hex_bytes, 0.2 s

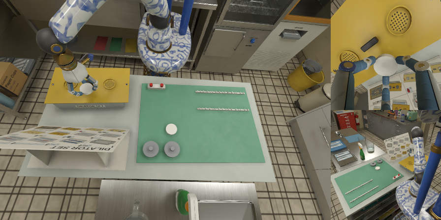R -315 598 374, 0 100 0, 47 0 -88, 52, tips 0 -34 146, 29 17 146, -30 17 146. Base. Camera 732, 7 91 42, 100 -8 0

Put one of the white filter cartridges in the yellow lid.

6AE61181A800800800BDB800800800800800800800800800800800800
